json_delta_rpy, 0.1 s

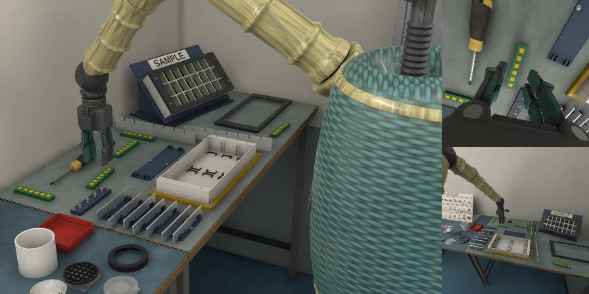R 798 -370 79, -1 0 -100, -99 14 1, 42. Base. Camera 185 1008 790, 17 -89 -42, -98 -20 2

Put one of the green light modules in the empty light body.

{"arm": {"position": {"x": -0.2, "y": 0.1, "z": -0.9}}}
